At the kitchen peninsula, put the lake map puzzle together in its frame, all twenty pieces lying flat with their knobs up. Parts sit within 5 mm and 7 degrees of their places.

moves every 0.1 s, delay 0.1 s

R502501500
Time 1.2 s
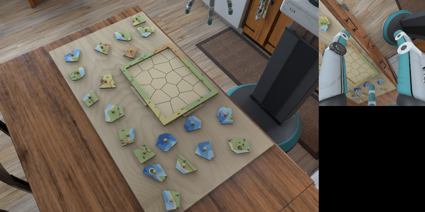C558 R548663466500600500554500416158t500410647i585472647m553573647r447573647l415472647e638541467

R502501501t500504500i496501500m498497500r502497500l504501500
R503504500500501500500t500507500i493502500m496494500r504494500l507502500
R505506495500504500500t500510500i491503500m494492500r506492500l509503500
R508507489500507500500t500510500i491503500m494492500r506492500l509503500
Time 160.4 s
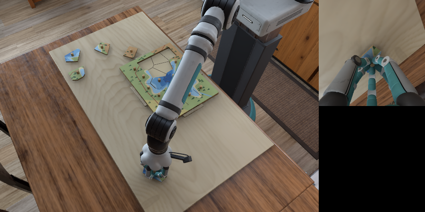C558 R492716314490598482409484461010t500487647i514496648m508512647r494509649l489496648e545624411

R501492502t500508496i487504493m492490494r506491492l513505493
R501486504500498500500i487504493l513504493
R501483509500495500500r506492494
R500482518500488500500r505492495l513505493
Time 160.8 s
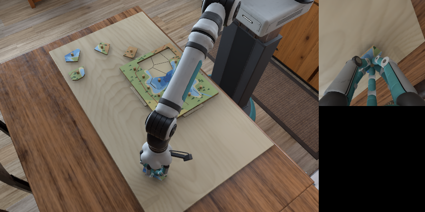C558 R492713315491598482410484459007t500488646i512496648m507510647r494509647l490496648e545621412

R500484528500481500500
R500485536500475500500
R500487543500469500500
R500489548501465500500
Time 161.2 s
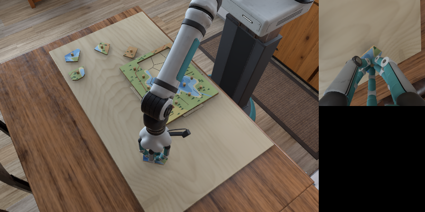C558 R492706330498598479432483429007t500488646i512496648m507510647r494509647l490497648e542596419

R500491551501462500500
R501493551501461499500
R500494552501460499500m494490494r505492495l513506492
R500494554502459500500
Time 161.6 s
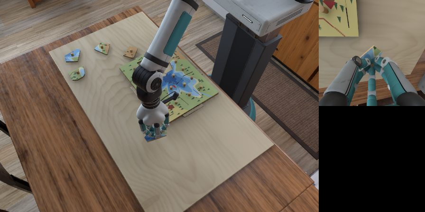C558 R493703352509598482483484403007t500488646i512496648m507510647r494509647l490497648e539583429

R500495556501458501500
R500496559501455500500
R501497561501453500500
R501499561501453501500
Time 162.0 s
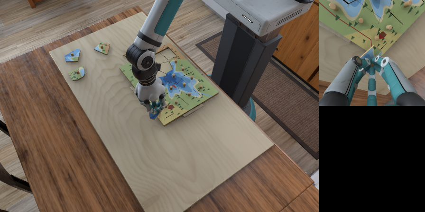C558 R493702378517598492547485413008t500489646i512496648m507510647r494509647l490497648e537574438

R501500560501454501500r504493496l514506491
R501501561501454501500
R500502561501453501500
R500504561501453501500
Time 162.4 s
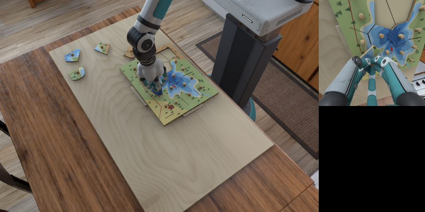C558 R494703404517599504592486465008t500489646i512496648m507510647r494510647l490497648e537566447

R501507558501455500500
R501509550501461500500
R500511539501470501500
R500513526500480501500
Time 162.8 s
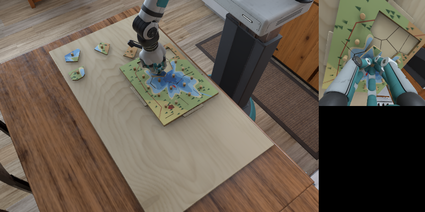C558 R494706424512599512598486517008t500489646i512496648m507510647r494510647l490497648e537563452

R500512515500489500500
R500509507t499506497i488504493m493489493r504492495
R501506502
R501503501
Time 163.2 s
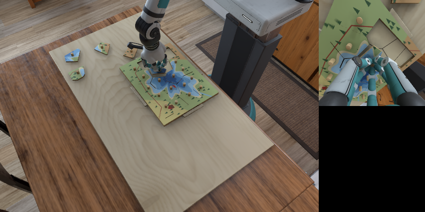C558 R494711430510599514594486530008t500489646i512497648m507510647r494510647l490497648e534565453

R500501501500500501500l515507491
hold
hold
hold
hold
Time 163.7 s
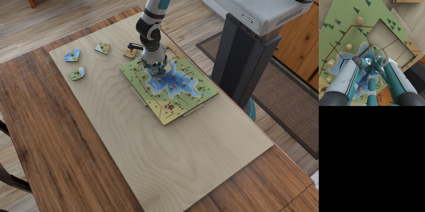C558 R494712430509599514594487530008t500489646i512497648m507510647r494510647l490497648e534565453

hold
R501499500
hold
hold
R500500501
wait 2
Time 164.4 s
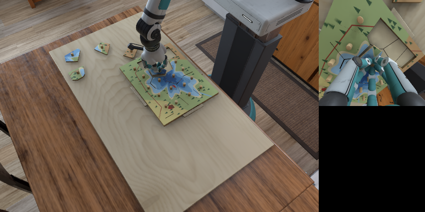C558 R494712429509599514594487530008t500489646i512497648m507510647r494510647l490497648e534565453

R500499501498499500500
R500499500496497500500
R500500500496497499500
R500501501
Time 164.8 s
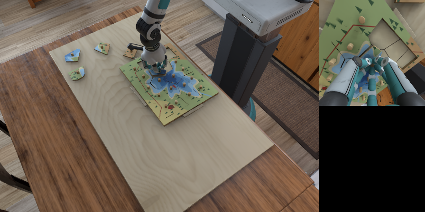C558 R494712429509599511594488533008t500489646i512497648m507510647r494510647l490497648e534564453

R500501501
R501501501
R501502501
R500503502
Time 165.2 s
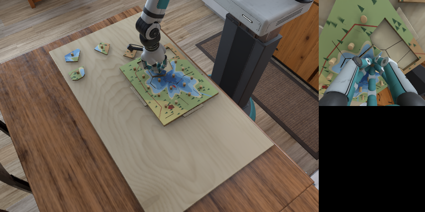C558 R494713429510599510593488534008t500489646i512497648m507510647r494510647l490497648e534565453

R500504500
R500503499
R500502499
hold
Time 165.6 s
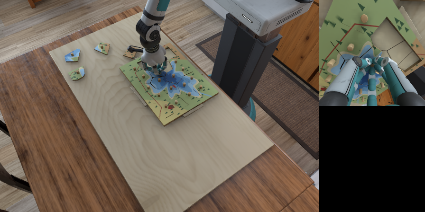C558 R493715428510599510593488534008t500489646i512497648m507510647r494510647l490497648e533566452

R501500501
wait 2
Rt499505498i490504495m493490494r504494497l513505492
R500500502t500502499i496502498m497496498r502497499l506502497
Rt500499500i500499500m501500500r500500499l499500500
Rr500500499
Ri501500499m501500499r499501499
Rt500499500m500501500l499500500
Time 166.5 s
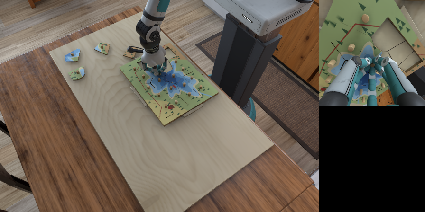C558 R494715428510599510593488534011t500487647i513496648m508512648r493511647l489497649e533567452

Rt500497500i502500500m501502500r499502500l498499500
R501500501t500494500i506498500m503505499r497504500l493497499
Rt500493500m504505499r496505500l489496498
Rt500496500m503503500l488496498
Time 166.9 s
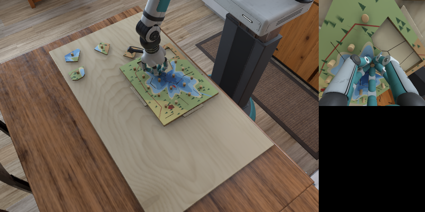C558 R494715428510599510593488534018t500483647i517495647m510514647r491513647l486496647e532567452

Ri502499499m501501500l495498499
R500496502t500499501l500500501
R499492502i500499500
R497486501t500499500
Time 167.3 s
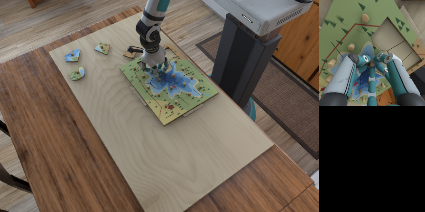C558 R493714428510599510593488534024t500480647i519494646m512516647r489517647l479493647e533566453

R491483501499502501500
R477484502499504502500
R462486502498506502500
R449489502497507503500
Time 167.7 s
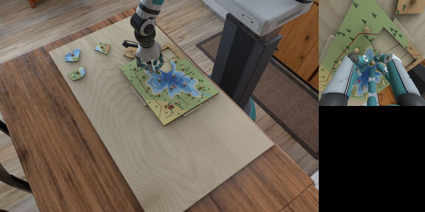C558 R486708428508599508595490530024t500480647i519493647m512516647r489517647l480494647e534564455

R441492502497509503500t500501500
R439494502497509504500
R439496502497509504500
R440498503497509505500
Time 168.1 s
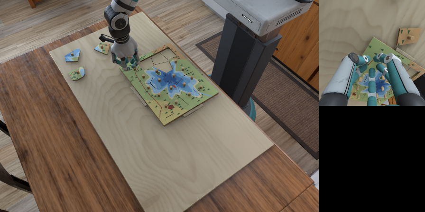C558 R460705428504600503598495518024t500480647i519493647m512516647r488517647l480494647e525570459

R439500503497509505500
R439501502497509505500
R441503502498510505500
R444505501498509505500
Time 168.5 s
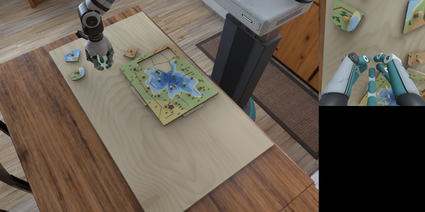C558 R433705429498600499600502504024t500481647i519493647m512516647r488517647l480494647e515584461

R448507501498508505500
R456509501499507504500
R463510501499506504500
R473512500499504504500
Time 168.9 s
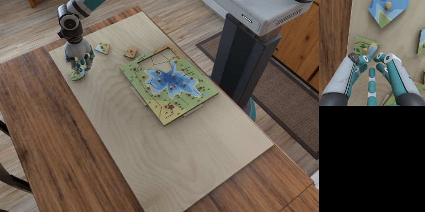C558 R409709430492600497599507491024t500481647i519493647m512516647r488517647l480494647e504610462

R486515500
R495514500
R499510501
R501506501
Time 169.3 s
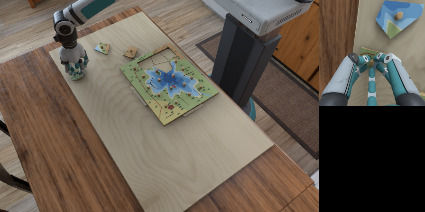C558 R404715430491600497599509489024t500481647i519493647m512516647r488517647l480494647e503622462

hold
hold
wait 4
R502499500
hold
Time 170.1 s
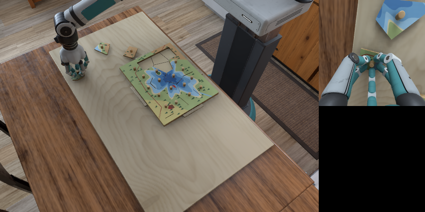C558 R404716429490599497599509489024t500481647i519493647m512516647r488517647l480494647e503622462

hold
R502498501
hold
R502499501t500504500i496502500m498497500r502496500l504501500
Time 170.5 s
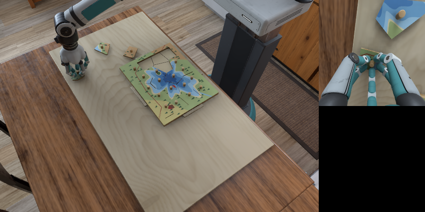C558 R405716429490599497599509490024t500481647i519493647m512516647r488517647l480494647e503622462

R501500501t500505500i494502500m497496500r503495500l506502500
R501500501t500505500m497496500r503495500
Rt500505500i494502499m497495500r504495499l506502499
Rt500505500i494502499m497495500r504495499l506502499
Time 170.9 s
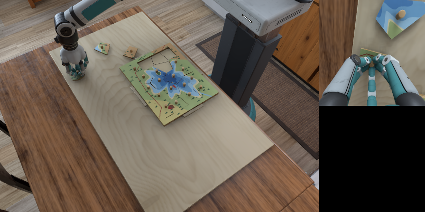C558 R405717429490599497599509490015t500485647i515495647m509513647r491513647l485495647e503622462

Rt500505500i494502500m497495500r504495500l506502500
Rt500501499i498501499m498498499r501498499l501500499
Rt500504497i494502496m496495496r504494496l506502496
Rt500508495i490503493m493491493r507491493l510503493
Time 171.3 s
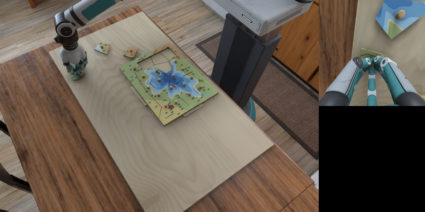C558 R405716429490599497599509489009t500487648i512496648m508510648r493510648l488496648e503622462

Rm494492494
R501497500t500507496r506492494
R501494501
R503489501
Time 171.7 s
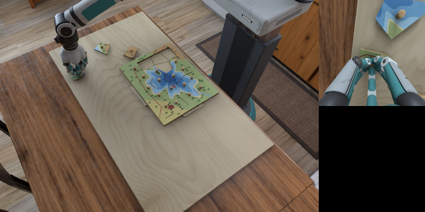C558 R405716429490599497599509489007t500489647i511496647m507509647r493510647l489496646e503621462

R504483501
R510481502
R520483504
R528484505
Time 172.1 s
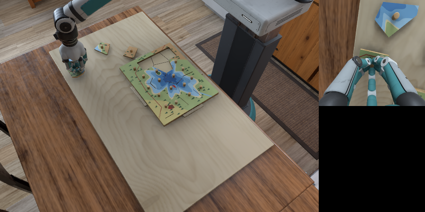C558 R407710430490599497599510489007t500489646i511496647m507509647r493510647l489496646e505607462

R536485506500501499500
R544487507
R549489508500500499500
R552492509
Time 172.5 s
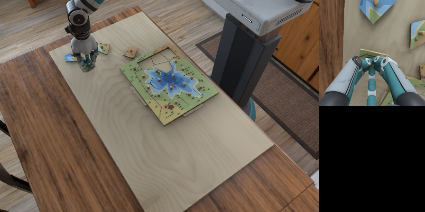C558 R424704432490599497599509489007t500489646i511496647m507509647r493510647l489496646e513584463

R554494510
R554496510501500498500
R554498510
R554500510
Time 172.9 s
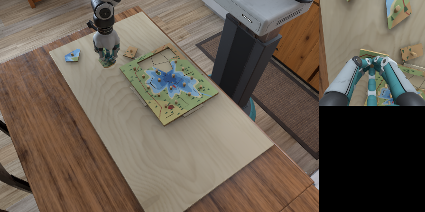C558 R447702436491600497599508489007t500489646i511496647m507509647r493510647l489496646e524568465

R553502510
R553504509
R550507509
R544511508500500498500
